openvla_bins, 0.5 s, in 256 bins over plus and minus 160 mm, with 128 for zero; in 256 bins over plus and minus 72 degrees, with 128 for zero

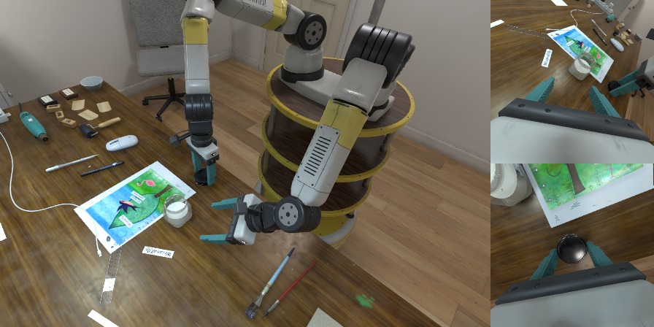R -136 36 946, -4 72 69, -65 -55 53, 67. L -88 154 747, -75 19 63, 25 -81 54, 82. Camera 1448, 5 -72 -69

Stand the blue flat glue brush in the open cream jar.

128 131 129 128 128 128 194 217 154 97 129 105 49 73
